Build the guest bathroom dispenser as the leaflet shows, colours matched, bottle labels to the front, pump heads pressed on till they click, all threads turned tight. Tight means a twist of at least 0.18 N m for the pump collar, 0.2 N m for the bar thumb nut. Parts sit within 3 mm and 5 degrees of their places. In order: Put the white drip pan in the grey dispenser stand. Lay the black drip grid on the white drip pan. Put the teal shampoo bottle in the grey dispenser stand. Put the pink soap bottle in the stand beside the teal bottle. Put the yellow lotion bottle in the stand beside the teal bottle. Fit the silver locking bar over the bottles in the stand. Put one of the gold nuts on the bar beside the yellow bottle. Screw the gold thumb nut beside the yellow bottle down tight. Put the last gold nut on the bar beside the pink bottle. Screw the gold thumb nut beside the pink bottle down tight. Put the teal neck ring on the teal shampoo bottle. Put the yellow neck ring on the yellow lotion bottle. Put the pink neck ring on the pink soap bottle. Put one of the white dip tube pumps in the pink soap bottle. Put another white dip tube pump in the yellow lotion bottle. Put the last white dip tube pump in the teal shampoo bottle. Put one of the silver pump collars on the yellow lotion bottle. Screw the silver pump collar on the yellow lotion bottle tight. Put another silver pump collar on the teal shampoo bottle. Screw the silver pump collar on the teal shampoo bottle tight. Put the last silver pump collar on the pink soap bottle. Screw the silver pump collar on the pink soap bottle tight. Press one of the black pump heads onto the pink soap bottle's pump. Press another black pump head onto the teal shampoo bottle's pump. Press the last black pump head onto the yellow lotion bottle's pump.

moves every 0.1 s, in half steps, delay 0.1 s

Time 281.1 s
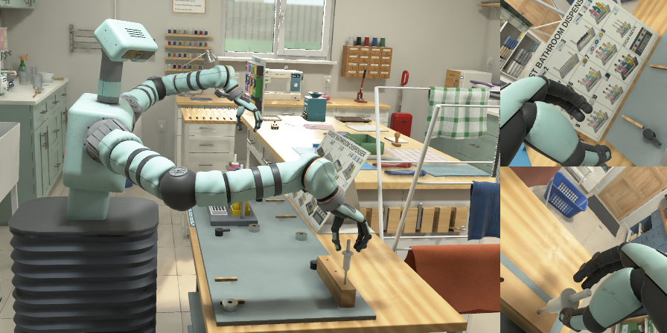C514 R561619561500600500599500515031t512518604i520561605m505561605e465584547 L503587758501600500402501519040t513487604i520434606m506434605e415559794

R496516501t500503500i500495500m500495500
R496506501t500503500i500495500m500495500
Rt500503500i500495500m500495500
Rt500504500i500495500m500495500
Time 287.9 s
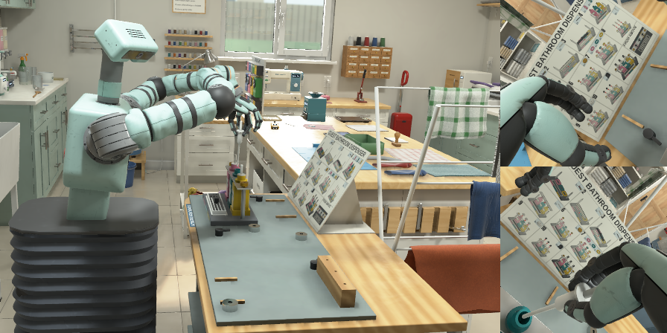C514 R497584720506600497599495515010t512526604i520547605m505550606e480549644 L503587758501600500402501519040t513487604i520434606m506434605e415559794

R496522499491500493500
R496538499
R498552498
R499558496500500498500
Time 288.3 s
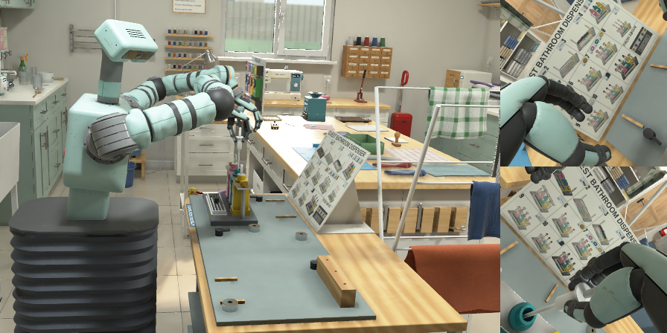C514 R496591721509599493599492515010t512526604i520547605m505550606e480551645 L503587759501600500402501519040t513487604i520434606m506434605e415559794

R499558496
R497552496
R496544499e504542501
R498532498e502532502
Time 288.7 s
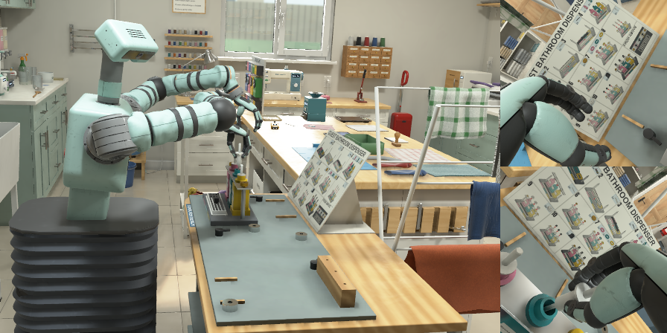C514 R497604720510599492598492515010t512526604i520547605m505550606e481558646 L503587758501600500402501519040t513487604i520434606m506434605e415559794

R497522496
R497522496
R497522496
R499514496
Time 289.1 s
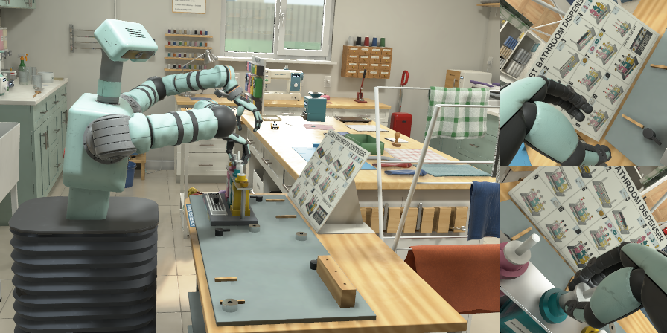C514 R496611720509599492598492515010t512526604i520547605m505550606e482563646 L503587759501600500402501519040t513487604i520434606m506434605e415559794

R500504498
R498500498
hold
hold
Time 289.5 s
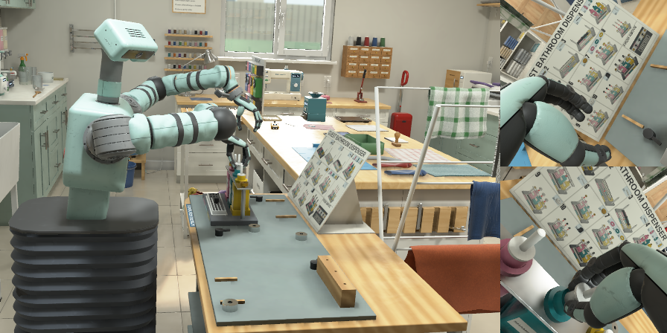C514 R496612720509599492598492515010t512526604i520547605m505550606e482565646 L503587758501600500402501519040t513487604i520434606m506434605e415559794

hold
Rt501506499i499498500m500494498
Rt500502500i500499500m500498499
Rt500499500i500501500m500501500
Ri500501500m500502500
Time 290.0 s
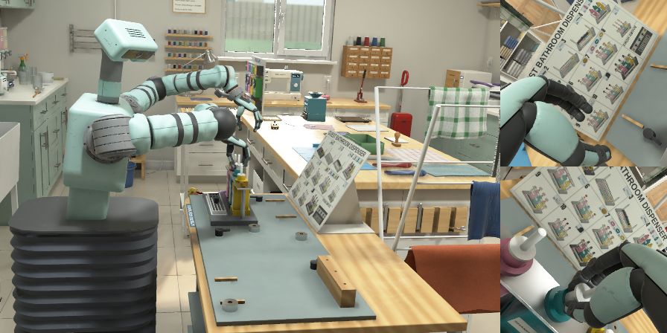C514 R497612720509599492598492515011t512526604i520547605m505550606e482565646 L503587758501600500402501519040t513487604i520434606m506434605e415559794

Rt500498500i500502500m500502500
Rt500498500i500503500m500502500
Rt500494500i500508500m500507500
Rt500486500i500514500m500512499
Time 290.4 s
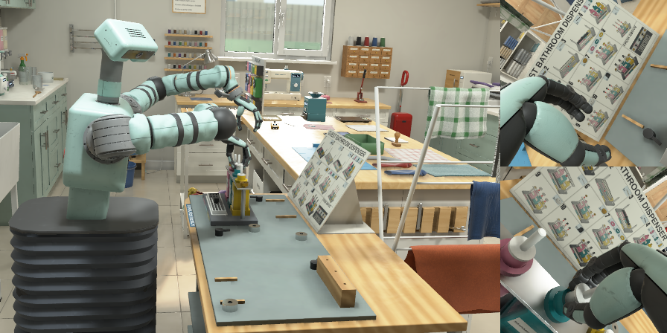C514 R497612721509599492598492515014t512524604i520549605m505552606e482565646 L503587759501600500402501519040t513487604i520434606m506434605e415559794

Rt501478499i500518500m500516499
Rt500484500i500516500m500514499
Rt500493500m500509500
Rt500501500
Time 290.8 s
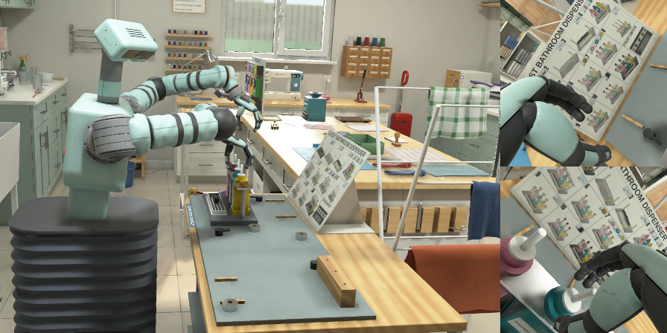C514 R497612720509599492598492515049t513506604i520567605m506568605e482565646 L503587759501600500402501519040t513487604i520434606m506434605e415559794

hold
R497500496t500502500
R497502496
R498504498
